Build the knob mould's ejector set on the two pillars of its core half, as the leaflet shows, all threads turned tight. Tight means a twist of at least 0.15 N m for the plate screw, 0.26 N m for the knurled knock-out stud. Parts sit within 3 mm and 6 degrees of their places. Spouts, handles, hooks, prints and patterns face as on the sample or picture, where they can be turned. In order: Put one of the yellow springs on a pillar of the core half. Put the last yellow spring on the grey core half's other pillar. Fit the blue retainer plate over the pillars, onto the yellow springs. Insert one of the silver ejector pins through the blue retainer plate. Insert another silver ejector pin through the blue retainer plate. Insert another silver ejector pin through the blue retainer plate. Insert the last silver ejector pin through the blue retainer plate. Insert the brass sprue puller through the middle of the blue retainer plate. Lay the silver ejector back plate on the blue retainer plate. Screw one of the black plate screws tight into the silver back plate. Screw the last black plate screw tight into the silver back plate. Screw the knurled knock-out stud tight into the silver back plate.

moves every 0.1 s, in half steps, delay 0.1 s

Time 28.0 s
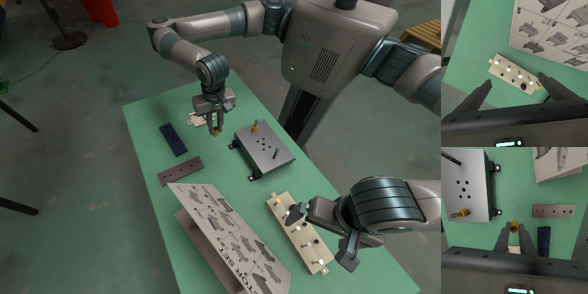C557 R498646361499600500407499464022e448592428 L561640273500600500408500539128e646573282

R645468456500492500500e562474374
R645470456500492498500e569476377
R643468456500490498500
R643468456500490498500
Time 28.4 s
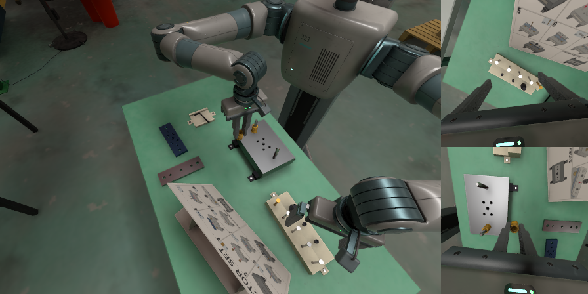C557 R521641354499600500408499460022e458588409 L561640273500600500408500539128e646573282

R641470456500490498500
R635474459500490500500
R618486464
R595502472498494500500
